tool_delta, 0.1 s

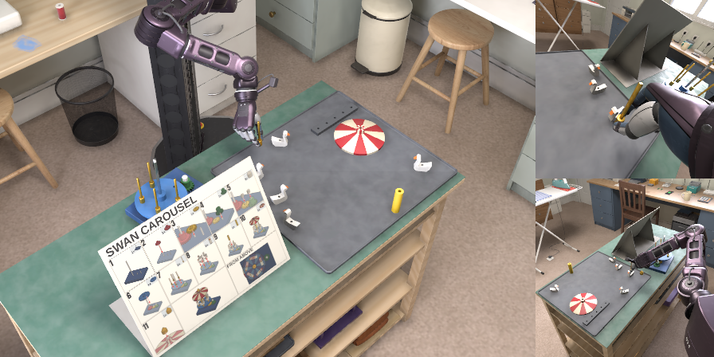R -24 1292 1325, 35 93 -12, -36 2 -93, 4, tips 14 27 105, 13 49 106, 6 38 54, -8 36 48, -18 35 44. Base. Camera 2197, 0 74 68, 100 0 0

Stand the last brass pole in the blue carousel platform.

R477538487493500519496t500509497i501491497m500500500r500500500l500499501 B500500500
